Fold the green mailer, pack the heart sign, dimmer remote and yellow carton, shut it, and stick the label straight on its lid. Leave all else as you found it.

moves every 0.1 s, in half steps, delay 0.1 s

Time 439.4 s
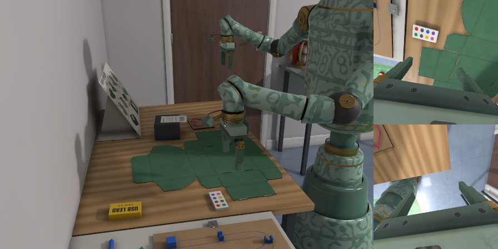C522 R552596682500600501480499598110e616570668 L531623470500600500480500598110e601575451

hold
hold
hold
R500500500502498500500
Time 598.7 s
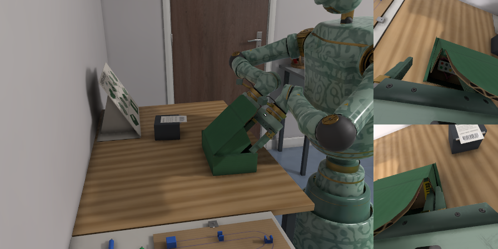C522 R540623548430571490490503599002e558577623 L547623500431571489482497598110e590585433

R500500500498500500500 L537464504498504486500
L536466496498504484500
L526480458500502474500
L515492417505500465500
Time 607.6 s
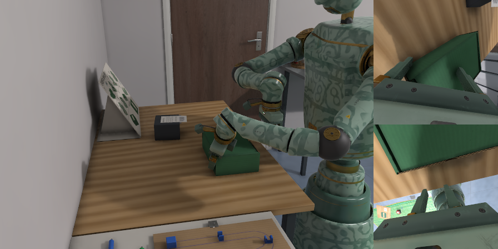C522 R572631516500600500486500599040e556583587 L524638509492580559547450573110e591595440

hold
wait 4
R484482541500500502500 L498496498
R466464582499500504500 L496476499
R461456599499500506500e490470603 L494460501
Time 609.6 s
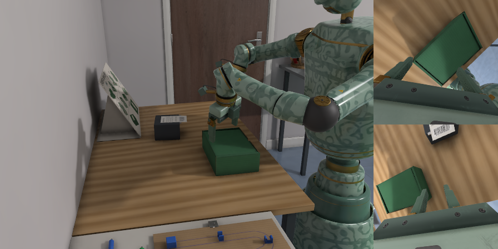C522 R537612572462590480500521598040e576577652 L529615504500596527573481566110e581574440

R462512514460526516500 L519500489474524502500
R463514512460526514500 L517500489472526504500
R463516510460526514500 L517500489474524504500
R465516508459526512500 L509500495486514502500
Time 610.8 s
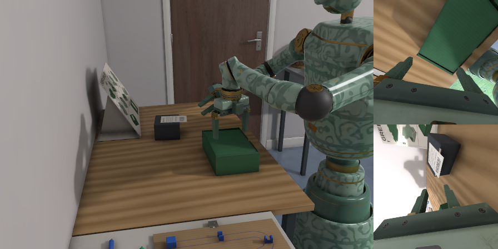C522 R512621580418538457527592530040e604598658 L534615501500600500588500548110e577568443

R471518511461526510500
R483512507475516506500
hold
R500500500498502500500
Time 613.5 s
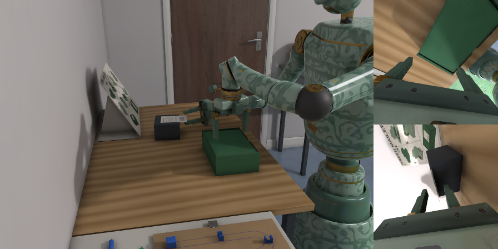C522 R494631583407510464511599501040e610621635 L534615501500600500588500548110e577568443

hold
R500498500
hold
R500502500500500500500
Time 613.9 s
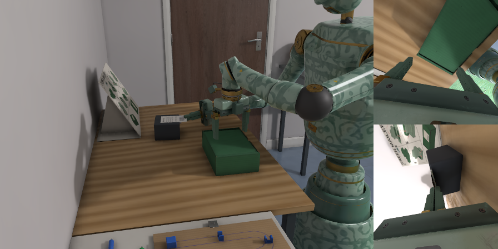C522 R494630582407510464510599500000e610621634 L534615501500600500588500548110e577568443

hold
hold
R502466500 L504498497500500500460
R506428499 L508498497500498500460
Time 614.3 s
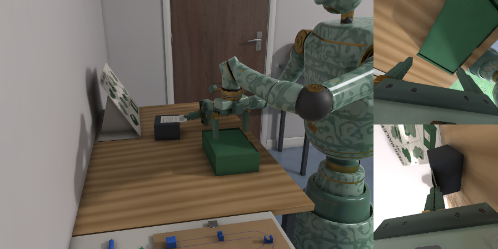C522 R494630582407509464510600500000e610621634 L534615501500600500588500548110e577568443

R513412492e481464546 L508498497500498500460
R524418482e483470535 L504500499500500500460
R538434460500498500500e496490513 L502500500500500500460
R557456436500496500500e509510491 L502500500500500500478
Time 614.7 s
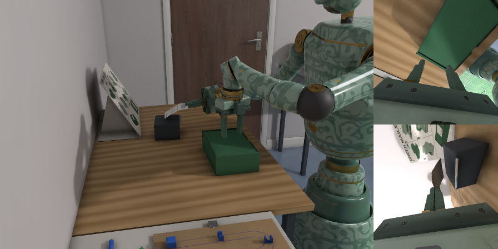C522 R497613581407510464511599500000e607615642 L535615500500600500587500548038e578568442

R569474422500494500500e520526473
R574490418500494502500e526534459
R574500416500494502500 L500498500
R572504416500494500500
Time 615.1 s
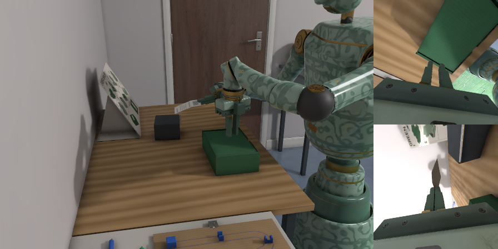C522 R512607565408510461511599501000e610619637 L535616500500600500587500548016e578568442

R574508414500492500500e538534444
R574514416500492500500e540530443
R572518416500494500500e545526440
R572520416500494500500e549522440
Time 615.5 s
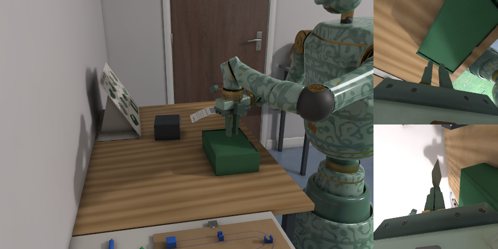C522 R528609547410510457511599501000e619627624 L535615500500600500587500548016e578568442

R574524416500494500500e554516441
R569524422500494500500e551512448
R541514453
R514504486
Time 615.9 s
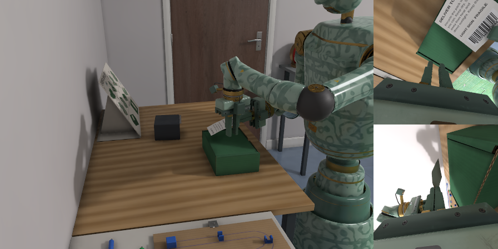C522 R543613529412510454510599502000e630631611 L535615500500600500587500548016e578568442

R500500500500498500500
hold
R500502502
R500522512
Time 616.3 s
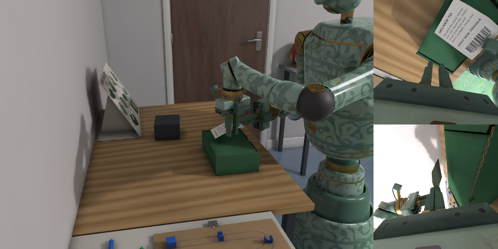C522 R545614527412510453510599502000e631631610 L535615500500600500587500548016e578568442

R497540523 L497500507
R499536518500500498500 L481506535
R503526506501500496500 L468514566e472514569
R504520501501500494500 L470526580
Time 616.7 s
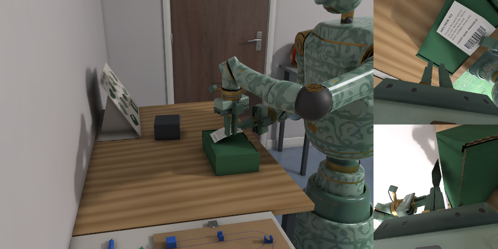C522 R545620530413510453511599502000e634630613 L533616503500600500587500549016e576568445

R506518501501500492500 L478536580
R506516501501500492500 L484540579
R506514501501500492500 L487542575
R504514501501500492500e493500507 L493540548
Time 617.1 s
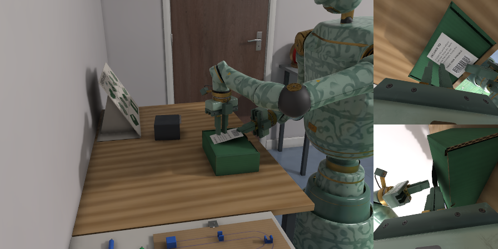C522 R545625530413515453516599502000e635630613 L528623521501600500587500549016e571573463

R504512501501500494500 L499536516
L500528500
L502522500
R502500500
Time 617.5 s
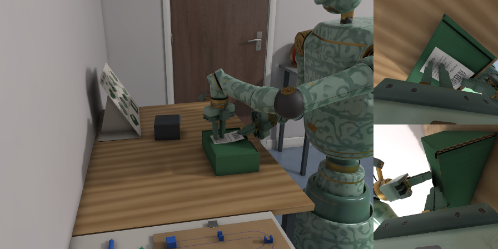C522 R546627530414520453521598503000e635630614 L527631527500600500588500548016e571577470

L500510500
hold
hold
R502494500500500500512
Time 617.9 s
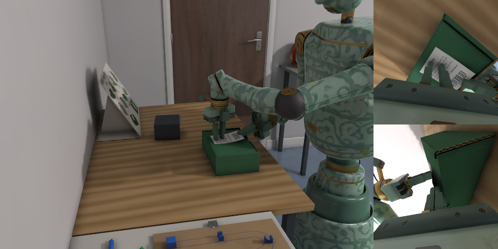C522 R546627530414520453521598503000e635630614 L527631527500600500588500548016e572577470

R504492499
R515492506
R528490514500498500500 L502508500
R531490517 L502494500
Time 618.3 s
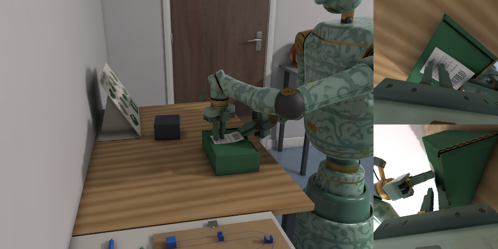C522 R547626531414520453521598503012e636630614 L527631527499600500588500548016e572577470

R525488518 L506480501
R507474533 L535478505
R488464552e481486549 L562492509
R480470566e476480565 L546516507
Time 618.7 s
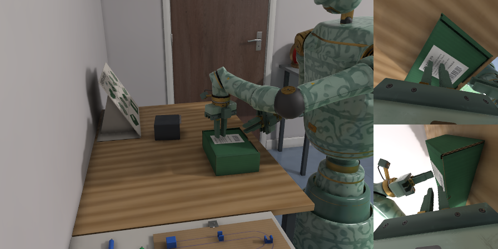C522 R552623536414520452521598503012e640628620 L530629527500600500588500548016e571576467

R479482572e483474572 L515530504
R479486574e489466573 L502522502
R479486576500502500500e500464563 L502504500
R479486576e509464555 L502490500
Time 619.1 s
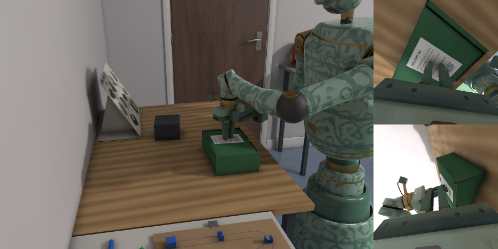C522 R548618552415520452521598503012e635622636 L535632528499600500587501549016e572578465

R481486570 L508476501
R488492542 L535480505
R498496512 L560494509
L545516505
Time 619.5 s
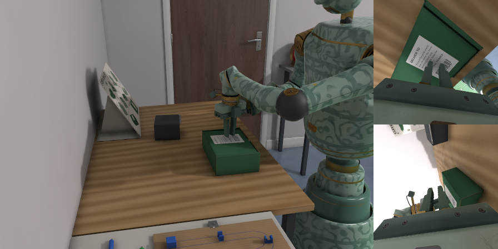C522 R544616565414520452521598503012e636615647 L539629529500600500588500548016e572576464

L516530501e508526501
L502524502
R500500500
hold
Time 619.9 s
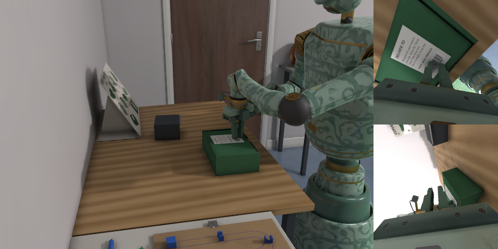C522 R544615565414520453521598503012e636615647 L545632529499600500587500549016e573579463

hold
hold
hold
R498500500
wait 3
L501464494
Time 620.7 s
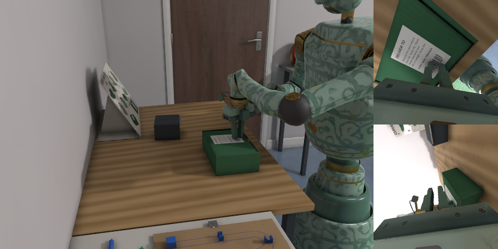C522 R544616565414520453521598503012e636615647 L545632529499600500587501549016e573579463

L501422484
L503420453
L506442422
L507456404e526474417
